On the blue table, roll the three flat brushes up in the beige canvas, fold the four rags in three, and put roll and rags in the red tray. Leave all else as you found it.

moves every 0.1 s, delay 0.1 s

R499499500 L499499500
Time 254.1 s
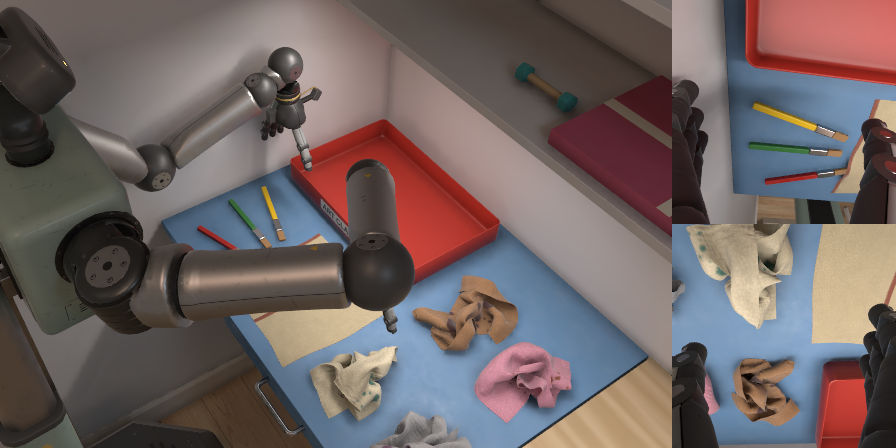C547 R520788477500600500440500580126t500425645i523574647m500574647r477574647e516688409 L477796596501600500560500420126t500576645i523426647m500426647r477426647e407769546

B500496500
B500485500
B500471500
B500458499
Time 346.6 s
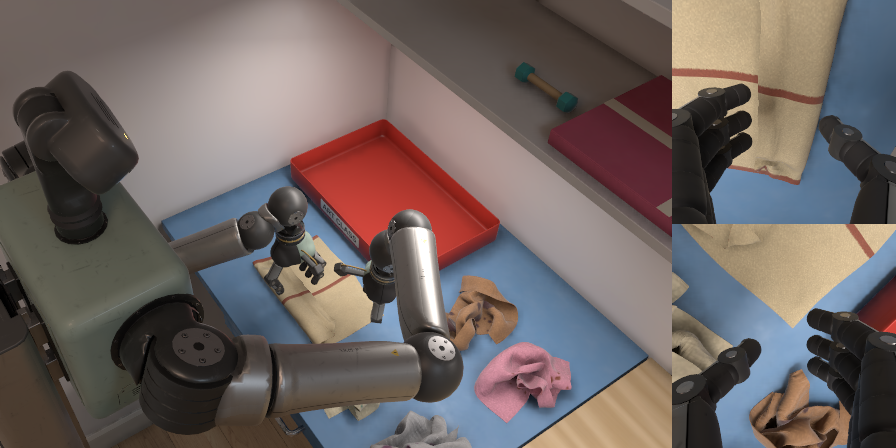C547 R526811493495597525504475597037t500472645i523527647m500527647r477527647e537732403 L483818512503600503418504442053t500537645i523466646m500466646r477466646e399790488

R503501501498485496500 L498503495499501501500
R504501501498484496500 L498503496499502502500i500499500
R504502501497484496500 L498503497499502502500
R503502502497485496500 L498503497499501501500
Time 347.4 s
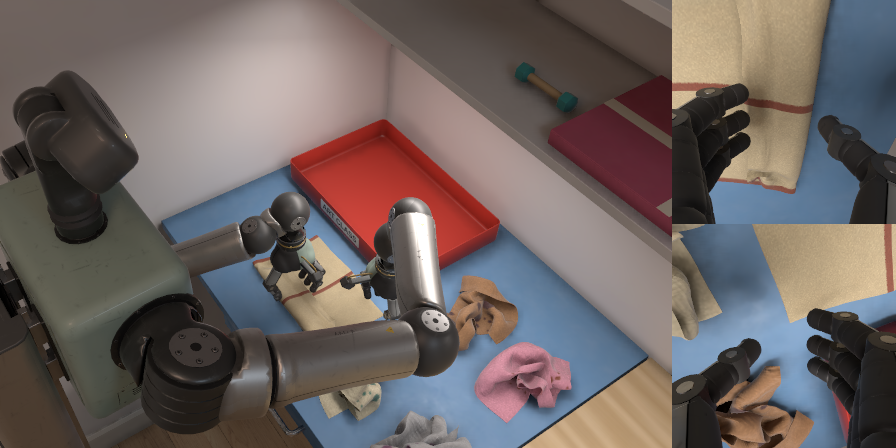C547 R529813494497598518464483591037t500472645i523527647m500527647r477527647e536728410 L482821510500600500416500445056t500538645i523464647m500464647r477464647e399790486

hold
R499499499
R499499499
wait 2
L499500500
L499502500
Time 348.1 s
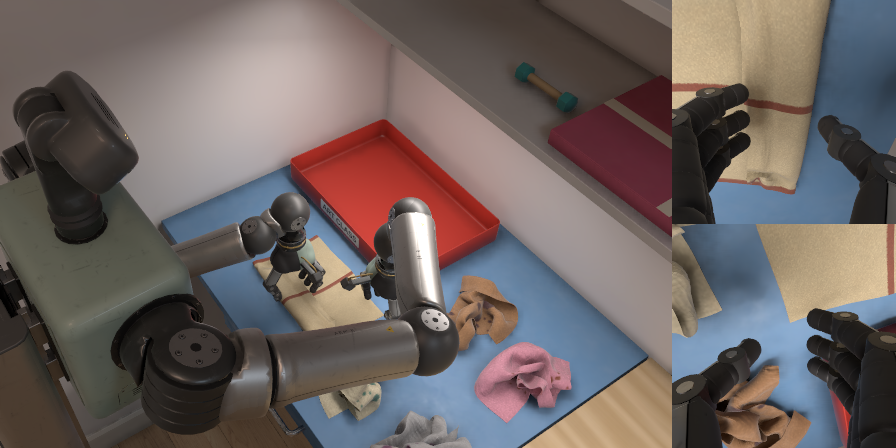C547 R529813494497598517463483591037t500472645i523527647m500527647r477527647e536728410 L482821510500600500416500445056t500538645i523464647m500464647r477464647e399790486

L499504499
L499504499
L499505499
L499505500
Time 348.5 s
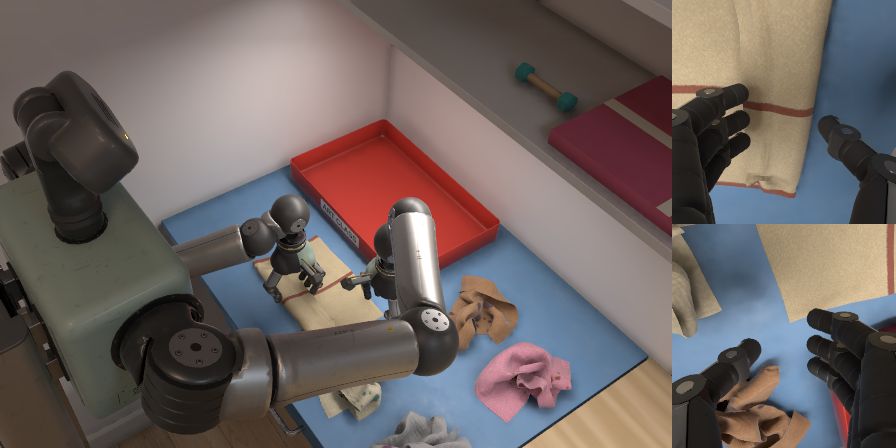C547 R529813494497598517463483591037t500472645i523527647m500527647r477527647e536728410 L482823510500600500416500445056t500538645i523464647m500464647r477464647e399790486

L499505500
L500505500
L500505499
L499504499
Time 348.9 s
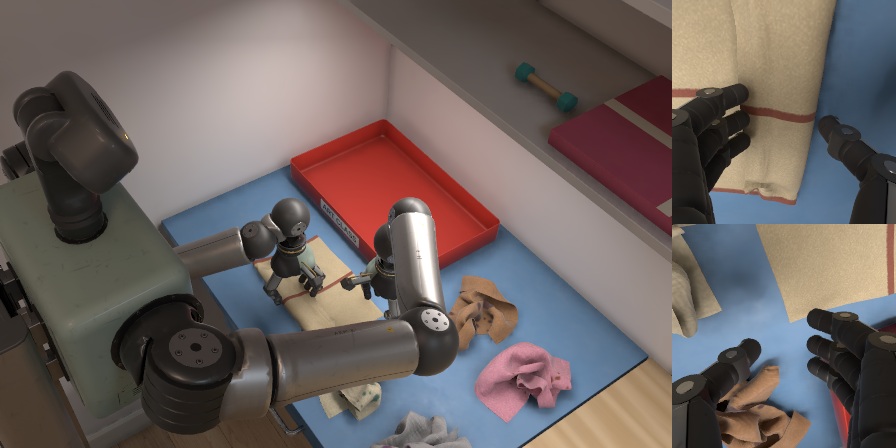C547 R529813494497598517463483591037t500472645i523527647m500527647r477527647e536728410 L482825510500600500416500445056t500538645i523464647m500464647r477464647e398790485

L499504499
L499503500
hold
hold
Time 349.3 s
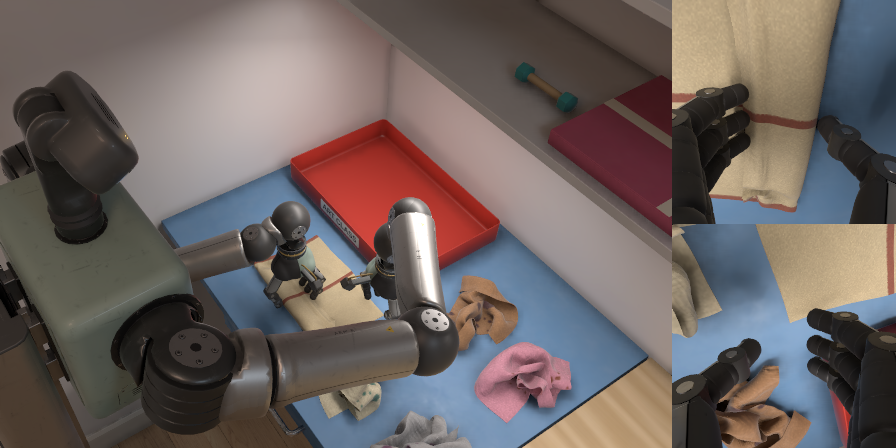C547 R529813494497598518463483591037t500472645i523527647m500527647r477527647e536728410 L482827510500600500417500445056t500538645i523464647m500464647r477464647e398790485

hold
Lt500496500i500504500m500503500r500504500
Lt500495500i500505500m500505500r500505500
Lt500495500i500505500r500505500
Lt500495500i500505500m500505500r500505500
Lt500495500i500506500m500505500r500505500
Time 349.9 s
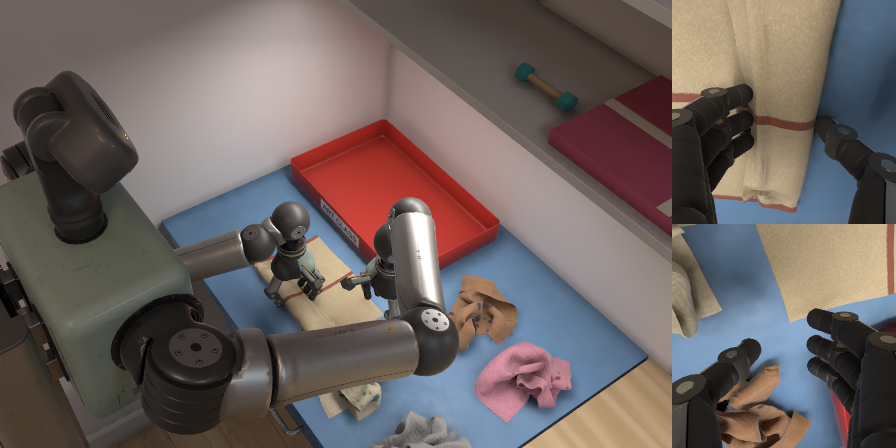C547 R529813494497598517463483591037t500472645i523527647m500527647r477527647e536728410 L482827510500600500416500445048t500534645i523468647m500468647r477468647e398790485

Lt500495500i500506500m500505500r500505500
Lt500494500i500506500m500505500r500505500
Lt500494500i500506500m500505500r500505500
Lm500505500r500506500
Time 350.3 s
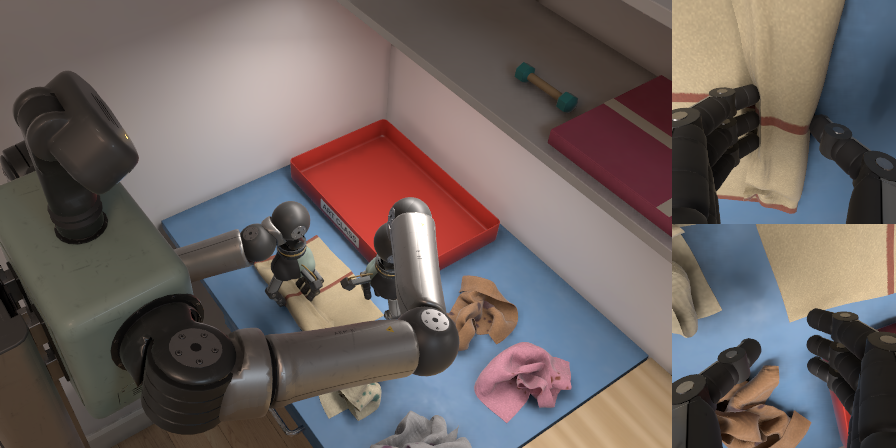C547 R529813494497598517463483591037t500472645i523527647m500527647r477527647e536728410 L482827510500600500416500445040t500530646i523473647m500473647r477473647e398790485

Lt500498499i500507499m500506499
Lt500498499i500508499r500507499
Lm500506499r500507499
Lt500498499i500507499r500507499
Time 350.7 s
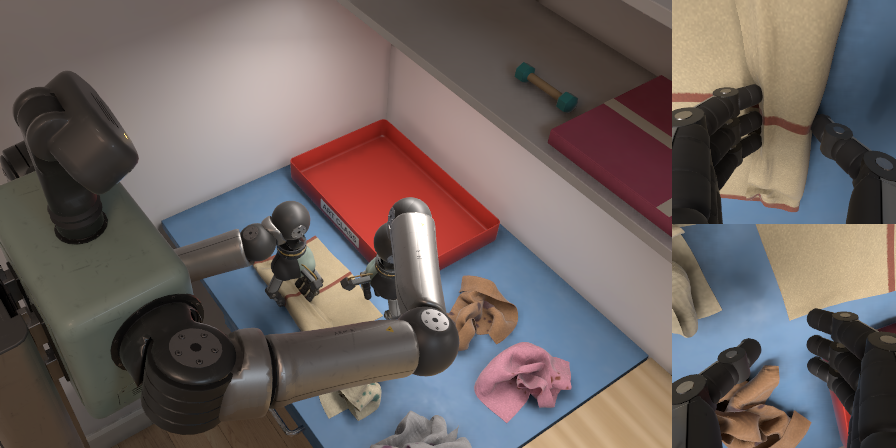C547 R529813494497598518463483591037t500472645i523527647m500527647r477527647e536728410 L482827510500600500416500445039t500532646i523476648m500476647r477476647e398790485

Lt500498499i500508499m500505500
Lt500498499m500505500r500507499
L499501499t500498499i500508499m500505500
Lt500499500i500508499m500506500r500506500
